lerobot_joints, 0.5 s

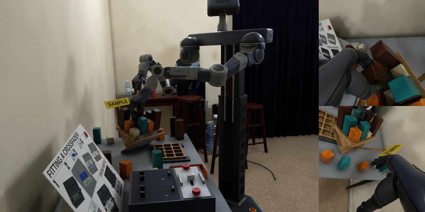R joints 86 44 -53 115 61 -99 -17, 393 -366 1097, -2 -2 -100, 95 31 -3, 96, tips 15 -12 123, 24 106 124, 6 106 125, -10 41 66, -21 39 60. L joints -15 75 -66 40 39 -62 55, 646 -154 1049, -2 -16 -99, -100 8 1, 32, tips 16 -24 124, 24 -70 125, 5 -71 126, -10 -43 56, -22 -42 51. Torso joints 697. Base. Camera 1568 816 1378, -73 -65 -21, -66 75 -4
{"right_j1.pos": 85.5, "right_j2.pos": 44.1, "right_j3.pos": -52.6, "right_j4.pos": 115.0, "right_j5.pos": 61.3, "right_j6.pos": -99.2, "right_j7.pos": -16.6, "right_grip.pos": 100, "right_thumb_x.pos": 14.8, "right_thumb_y.pos": -12.3, "right_thumb_z.pos": 122.8, "right_index_x.pos": 23.8, "right_index_y.pos": 106.0, "right_index_z.pos": 123.8, "right_middle_x.pos": 6.0, "right_middle_y.pos": 105.8, "right_middle_z.pos": 125.3, "right_ring_x.pos": -10.0, "right_ring_y.pos": 40.5, "right_ring_z.pos": 66.3, "right_little_x.pos": -21.4, "right_little_y.pos": 38.9, "right_little_z.pos": 59.9, "left_j1.pos": -15.4, "left_j2.pos": 74.7, "left_j3.pos": -66.4, "left_j4.pos": 40.1, "left_j5.pos": 38.9, "left_j6.pos": -62.1, "left_j7.pos": 55.5, "left_grip.pos": 33, "left_thumb_x.pos": 15.9, "left_thumb_y.pos": -23.5, "left_thumb_z.pos": 124.2, "left_index_x.pos": 24.2, "left_index_y.pos": -70.0, "left_index_z.pos": 125.1, "left_middle_x.pos": 5.2, "left_middle_y.pos": -70.9, "left_middle_z.pos": 125.5, "left_ring_x.pos": -10.0, "left_ring_y.pos": -42.9, "left_ring_z.pos": 55.7, "left_little_x.pos": -21.8, "left_little_y.pos": -41.6, "left_little_z.pos": 51.1, "t1.pos": 697.5, "forward.pos": 0.0, "left.pos": 0.0, "turn_left.pos": 0.0}

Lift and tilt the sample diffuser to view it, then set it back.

{"right_j1.pos": 85.7, "right_j2.pos": 44.0, "right_j3.pos": -52.5, "right_j4.pos": 115.4, "right_j5.pos": 61.4, "right_j6.pos": -99.4, "right_j7.pos": -16.4, "right_grip.pos": 100, "right_thumb_x.pos": 14.9, "right_thumb_y.pos": -12.4, "right_thumb_z.pos": 122.8, "right_index_x.pos": 23.8, "right_index_y.pos": 105.8, "right_index_z.pos": 123.9, "right_middle_x.pos": 6.1, "right_middle_y.pos": 106.0, "right_middle_z.pos": 125.3, "right_ring_x.pos": -10.0, "right_ring_y.pos": 40.6, "right_ring_z.pos": 66.1, "right_little_x.pos": -21.1, "right_little_y.pos": 38.9, "right_little_z.pos": 59.9, "left_j1.pos": -15.3, "left_j2.pos": 75.6, "left_j3.pos": -65.9, "left_j4.pos": 40.7, "left_j5.pos": 39.1, "left_j6.pos": -63.5, "left_j7.pos": 55.2, "left_grip.pos": 18, "left_thumb_x.pos": 19.4, "left_thumb_y.pos": -58.2, "left_thumb_z.pos": 111.0, "left_index_x.pos": 22.5, "left_index_y.pos": -53.9, "left_index_z.pos": 120.2, "left_middle_x.pos": 4.9, "left_middle_y.pos": -53.7, "left_middle_z.pos": 118.5, "left_ring_x.pos": -10.2, "left_ring_y.pos": -42.3, "left_ring_z.pos": 56.0, "left_little_x.pos": -21.2, "left_little_y.pos": -40.7, "left_little_z.pos": 51.9, "t1.pos": 697.8, "forward.pos": 0.1, "left.pos": 0.0, "turn_left.pos": 0.0}
